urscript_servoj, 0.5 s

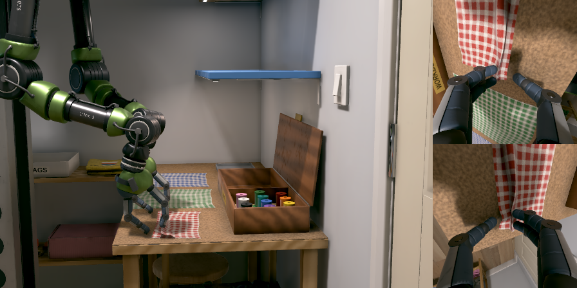R joints 13 -20 94 -4 -92 -12, 324 -273 28, 38 0 -93, 93 0 38, 26, tips 0 -22 146, 12 21 146, -12 21 146. L joints -53 2 74 14 -87 51, 325 -79 27, 38 0 -93, -93 -1 -38, 26, tips 0 22 145, 12 -21 146, -12 -21 147. Torso joints 792. Base. Camera 383 -1587 410, 7 99 -14, 100 -8 -1
servoj([0.2223, -0.3440, 1.6493, -0.0702, -1.6071, -0.2123]) # right
rq_move(202) # right
set_thumb([0.000, -0.022, 0.146]) # right
set_index([0.012, 0.021, 0.146]) # right
set_middle([-0.012, 0.021, 0.146]) # right
servoj([-0.9253, 0.0369, 1.2888, 0.2517, -1.5142, 0.8936]) # left
rq_move(202) # left
set_thumb([0.000, 0.022, 0.145]) # left
set_index([0.012, -0.021, 0.146]) # left
set_middle([-0.012, -0.021, 0.147]) # left
set_torso([0.792])
set_base([0.000, 0.000, 0.0000])

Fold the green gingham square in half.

servoj([0.2143, -0.3442, 1.7219, -0.0904, -1.7859, -0.2142]) # right
rq_move(201) # right
set_middle([-0.012, 0.021, 0.147]) # right
servoj([-0.9069, 0.0291, 1.3690, 0.3331, -1.6577, 0.8987]) # left
set_middle([-0.012, -0.021, 0.146]) # left
set_base([0.000, 0.000, -0.0002])
